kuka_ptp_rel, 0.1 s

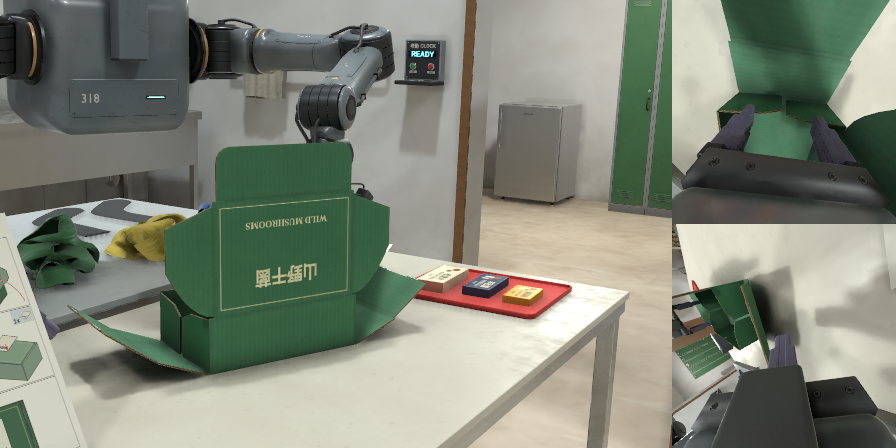R joints 82 70 -110 92 -40 36 124, 467 -324 82, 7 70 -71, -7 -70 -71, 0. L joints 92 25 -109 89 -72 3 55, 514 138 91, 0 0 -100, 99 -14 0, 80. Torso joints 398. Base. Camera 1584 -776 465, -74 65 -19, 65 76 3

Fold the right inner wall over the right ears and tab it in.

L: GRIP(79.6)
